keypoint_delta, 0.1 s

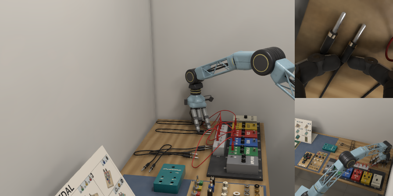R 235 718 1964, 0 100 -2, 19 -2 -98, 11, tips 0 -18 158, 30 125 157, 0 16 160, -30 125 157. Base. Camera 722, -1 27 96, 100 5 0

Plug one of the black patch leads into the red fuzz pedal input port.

R500498500501500496499500505t500500500i500500500m500500500r500500500 B500500500
